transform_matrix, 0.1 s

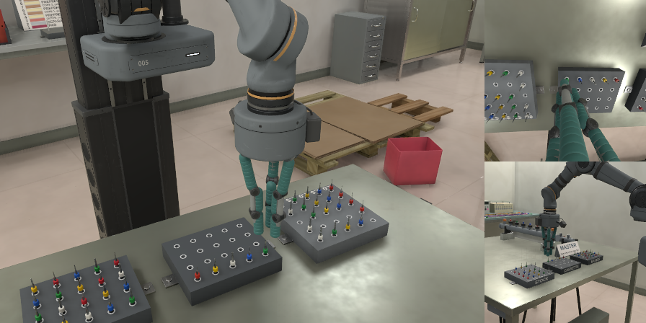R 656 -53 83, 0 0 -100, 61 -79 0, 15. Camera 1087 -406 484, -73 51 -46, 58 81 -1
matrix: 0.791 0.611 -0.003 0.656 0.611 -0.791 0.001 -0.053 -0.002 -0.003 -1.000 0.083; gripper: 0.015

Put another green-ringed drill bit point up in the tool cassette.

matrix: 0.791 0.612 -0.008 0.649 0.612 -0.791 0.000 -0.019 -0.006 -0.005 -1.000 0.092
